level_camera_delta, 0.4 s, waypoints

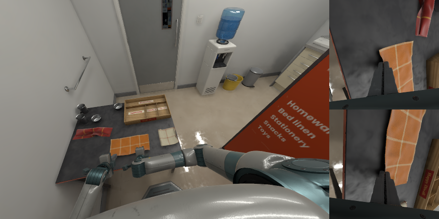R -158 811 280, -12 79 60, -16 -61 77, 2. L -353 813 242, -12 79 60, -16 -61 77, 2. Base. Head -12 50. Camera 1634, 0 77 64, 100 0 0

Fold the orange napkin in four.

R500496498501500500516 L501496497500500500516 B500500500
